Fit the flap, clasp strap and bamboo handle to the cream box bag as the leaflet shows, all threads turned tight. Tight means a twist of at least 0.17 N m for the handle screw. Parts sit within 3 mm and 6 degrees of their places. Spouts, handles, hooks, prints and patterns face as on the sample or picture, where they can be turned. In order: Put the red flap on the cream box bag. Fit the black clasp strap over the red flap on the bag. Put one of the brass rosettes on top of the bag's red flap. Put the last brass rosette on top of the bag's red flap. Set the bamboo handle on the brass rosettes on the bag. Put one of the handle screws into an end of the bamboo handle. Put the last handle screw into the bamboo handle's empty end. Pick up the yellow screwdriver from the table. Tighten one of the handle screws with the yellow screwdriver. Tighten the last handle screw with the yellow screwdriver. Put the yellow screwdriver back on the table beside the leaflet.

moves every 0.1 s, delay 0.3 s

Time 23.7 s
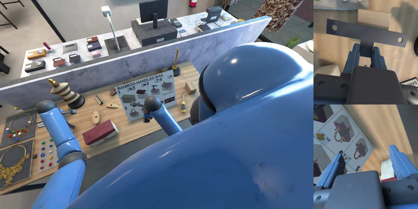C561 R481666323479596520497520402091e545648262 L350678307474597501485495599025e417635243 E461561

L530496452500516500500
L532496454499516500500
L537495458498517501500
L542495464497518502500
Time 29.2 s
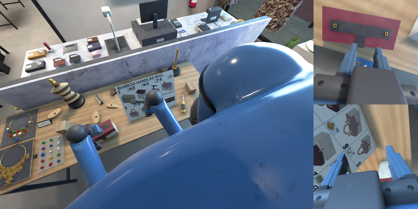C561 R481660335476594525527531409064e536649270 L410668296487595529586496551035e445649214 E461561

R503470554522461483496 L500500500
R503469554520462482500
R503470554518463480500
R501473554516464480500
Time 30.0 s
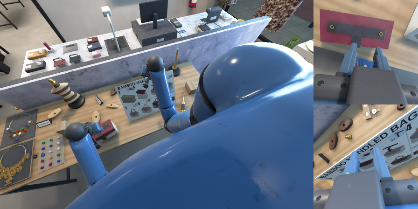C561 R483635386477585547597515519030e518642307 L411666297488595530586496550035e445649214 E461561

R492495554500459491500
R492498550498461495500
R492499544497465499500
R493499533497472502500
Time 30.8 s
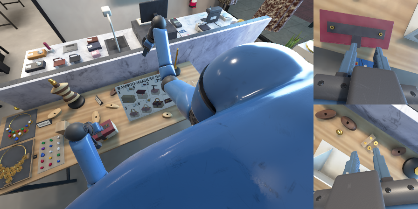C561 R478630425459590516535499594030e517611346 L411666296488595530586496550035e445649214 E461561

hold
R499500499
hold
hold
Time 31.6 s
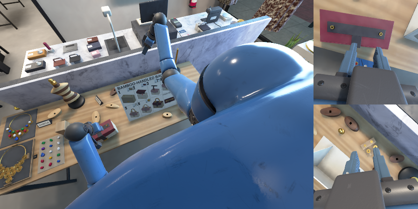C561 R477630427457589513529500596030e517610347 L411666297488595530586496550035e445649214 E461561

hold
B499497502
B497493505
B494489508
B492485510
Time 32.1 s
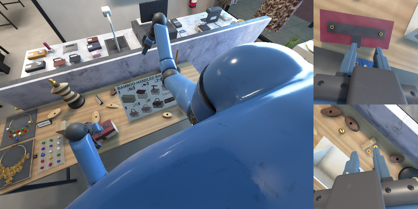C561 R477630427457589513529500596030e518610348 L411666297488595530586496550035e446649214 E461561

B490481512
B488478515
B487475517
B486471519
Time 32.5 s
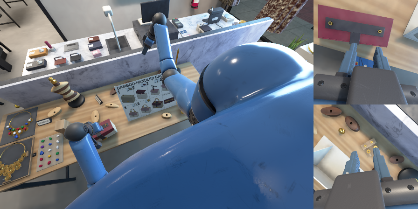C561 R477630427457589513529500596030e519610348 L411666297488595530586495550035e447649214 E461561

B484468521
B482465524
B482463525
B481461526
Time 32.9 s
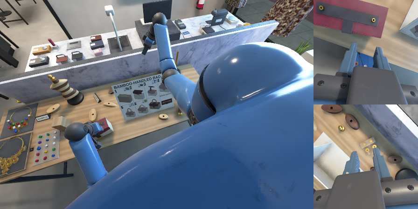C561 R477630427457589513529500596030e519610348 L411666297488595530586495550035e448649215 E461561

B480459528
B478457529
B478456530
B478455530
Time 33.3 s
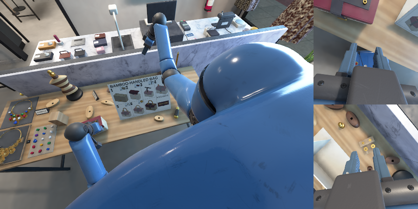C561 R477630427457589513529500596030e518610348 L411666297488595530586496550035e448649214 E461561

B478454531
B477454531
B477454531
B478455530
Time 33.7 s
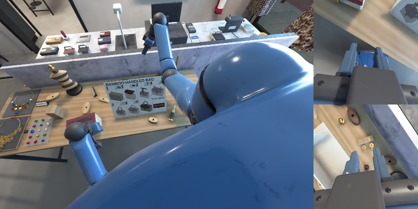C561 R477630427457589513529500596030e519610349 L411666297488595530586496550035e448649215 E461561

B478456530
B479457529
B480459528
B481460527
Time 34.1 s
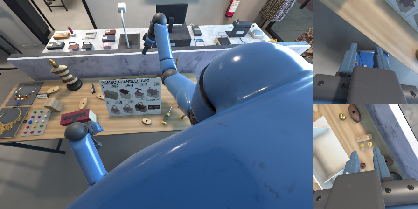C561 R477630427457589513529500596030e517610348 L411666297488595530586496550035e445649214 E461561

B481463525
R499500500 B482465523
B483468522
B485470520
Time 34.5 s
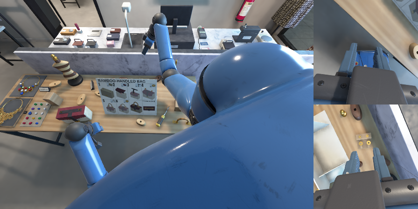C561 R477630427457589513529500596030e518610348 L411666297488595530586496550035e447649214 E461561

B487474518
B489478515
B490481513
B492485510
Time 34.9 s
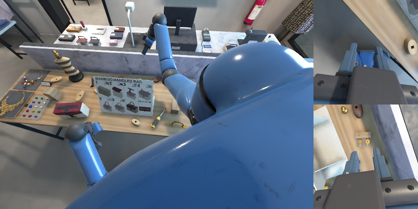C561 R476630427457589513529500596030e517610348 L411666297487595530586496550035e446649214 E461561

B494489508
B496493505
hold
hold
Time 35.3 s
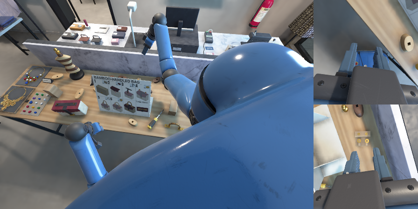C561 R476630427457589513529500596030e517610347 L411666296487595530586496550035e445649214 E461561

hold
hold
hold
hold
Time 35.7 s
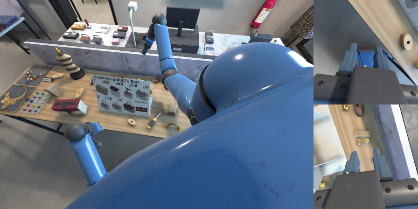C561 R477630427457589513529500596030e517610348 L411666297488595530586496550035e445649214 E461561

hold
R500501500 L500501500
R500505500e500505500 L500505500e500505500
R499510499e500511500 L500510499e500511500
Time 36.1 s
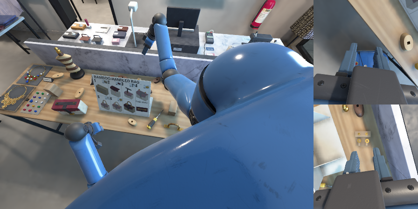C561 R477630427457589513529500596030e517610347 L411666297488595530586496550035e445649214 E461561

R500514500e500515500 L500514500e500516500
R500517500e500518500 L500518500e500518500
R500521500e500521500 L500522500e500520499
R500525500e500523499 L500525500e501521498
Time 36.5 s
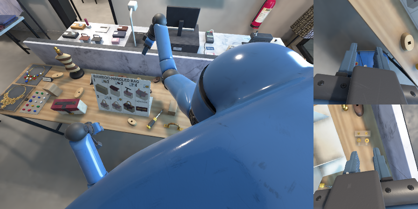C561 R477630427457589513529500596030e517611348 L411667297488595530586496550035e445650214 E461561

R500525500e500522499 L500524500e501521499
R500521500e500521500 L500521499e500521500
R500520500e500521500 L500521499e500521500
R500521500e500521500 L500521500e500521500
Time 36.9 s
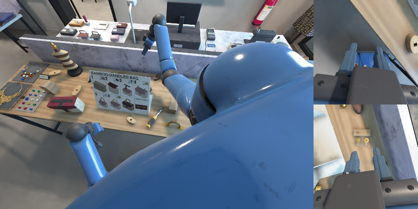C561 R477632427457589513529500596030e517612347 L411668297488595530586496550035e445650214 E461561

R500521499e500521499 L500521500e500520500
R500519499e500520500 L500519500e500520500
R500518500e500519500 L500518500e500520501
R500519500e500520500 L500519500e500520500
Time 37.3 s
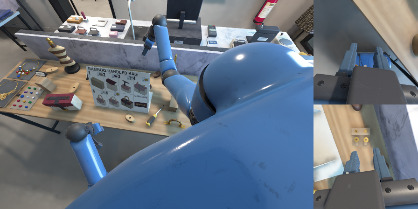C561 R477632427457589513529500596030e517612347 L411668297488595530586496550035e446650213 E461561

R501519500e500520500 L500519500e500520500
R501519500e500520500 L500519499e500520500
R500520500e500520500 L500520500e500520500
R500519500e500520500 L501519500e500520500
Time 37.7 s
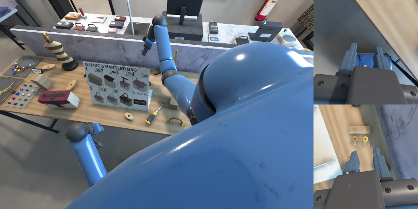C561 R477632427457589513529500596030e517612347 L411668297488595530586496550035e446650214 E461561

R500519499e500520500 L501519500e500520500
R500520500e500520500 L500520500e500520500
R500520500e500520500 L500521499e500520500
R500519500e500520500 L500520499e500520500
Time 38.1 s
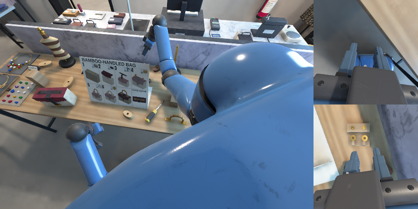C561 R477632427457589513529500596030e517612347 L411668297488595530586496550035e446650214 E461561

R500518500e500520500 L500518500e500520501
R500520499e500520500 L500519500e500520500
R500520499e500520500 L500519500e500520500
R500520500e500520500 L500520500e500520500
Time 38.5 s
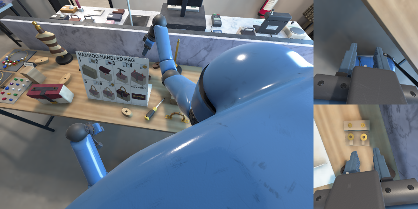C561 R477632427457589513529500596030e517612347 L411668297488595530586496550035e446650214 E461561

R500519500e500520500 L500520500e500520500
R500517500e500519501 L500517500e500520501
R500513500e500517502 L500513500e499520503
R500508500e500512502 L500508500e499514503
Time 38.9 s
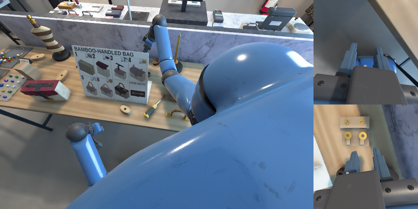C561 R477632427457589513529500596030e517612347 L411668297488595530586496550035e446650214 E461561

L500504500
hold
hold
L500500499
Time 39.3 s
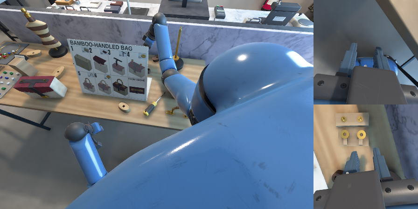C561 R477630427457589513529500596030e517610348 L411666297488595530586496550035e445649214 E461561

hold
R500501500
R492504497500498500500
R483508493500496500500
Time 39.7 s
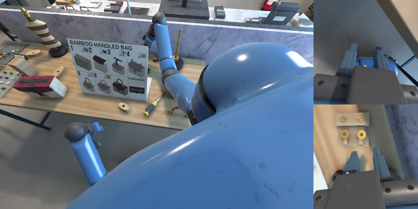C561 R477630427457589513529500596030e517610348 L411666297488595530586496550035e445649214 E461561

R479510492500495500500
R481509494500495500500
R488506496500496500500
R496502498
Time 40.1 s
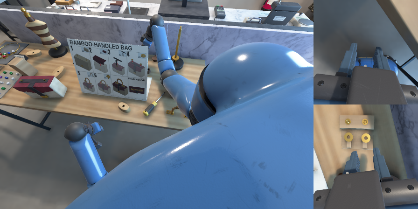C561 R471633425456589511524500597030e514611347 L411666297488595530586496550035e445649214 E461561

hold
hold
hold
hold
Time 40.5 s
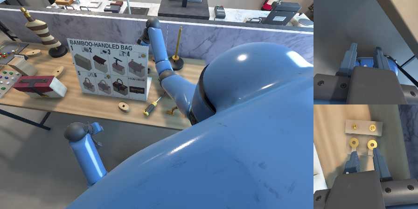C561 R468634424456589509521500598030e513611346 L411666297488595530586496550035e445649214 E461561

R497506504
R494512508
R491516511
R490518511
R492517508
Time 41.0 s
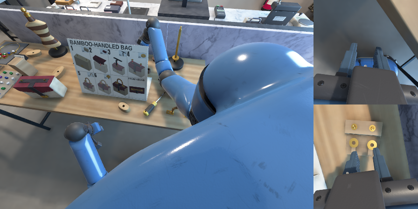C561 R467636425456589509521500598030e513610347 L411666297488595530586496550035e445649214 E461561

R494512504
R496508501
R497506500
R498504500
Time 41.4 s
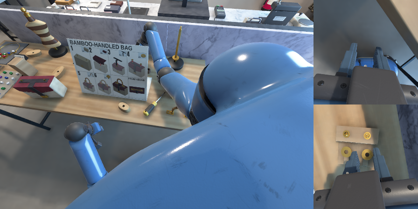C561 R463644429456589509521501598030e511607348 L411666296488595530586496550035e445649214 E461561

hold
hold
R500499500501500500470
hold
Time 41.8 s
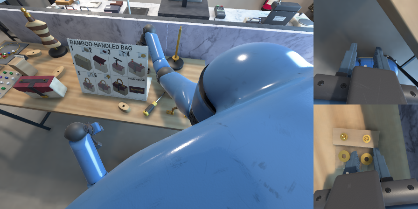C561 R462646429456589509521500598030e510607348 L411666297488595530586496550035e445649214 E461561

R500500499500500500500
hold
hold
hold
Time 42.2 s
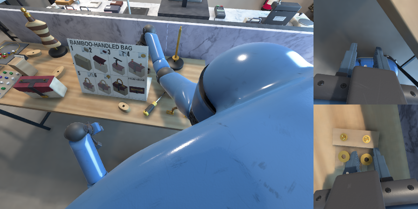C561 R462646429456589510521500598025e510607348 L411666297488595530586496550035e445649214 E461561

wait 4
R501500500
hold
hold
hold
R501490500 L491497500500498500500
R502478501501500500500 L479494500500496501500
R508464504504501499500 L467490499500494501500
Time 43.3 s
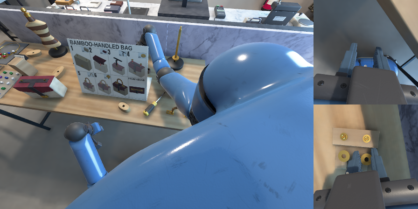C561 R462646429456589510521500598023e511607348 L411666297488595530586496550035e445649214 E461561

R514454507506501499500 L458487499500492501500
R518447509508501499500 L451484499500491501500
R520443510509501498500 L447484499500490501500
R518442509510501497500 L446484499500490501500
